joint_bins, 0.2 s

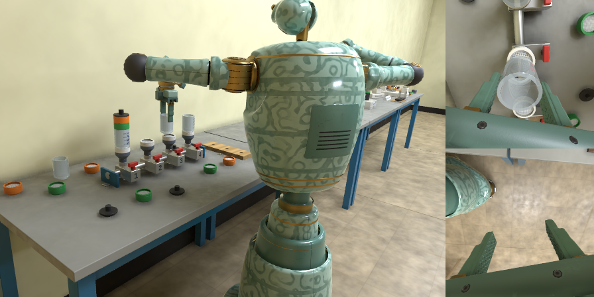R joints 99 93 -70 131 -126 134 123, 318 -400 318, 0 0 -100, 74 -68 0, 73. L joints 103 71 -97 109 -123 105 -72, 450 375 212, 0 0 -100, -97 -23 0, 55. Torso joints 294. Base. Camera -957 714 542, 88 -38 -30, -38 -92 5

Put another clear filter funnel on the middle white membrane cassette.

128 128 128 128 128 128 128 170 126 126 128 129 128 126 131 120 128 128 128 128
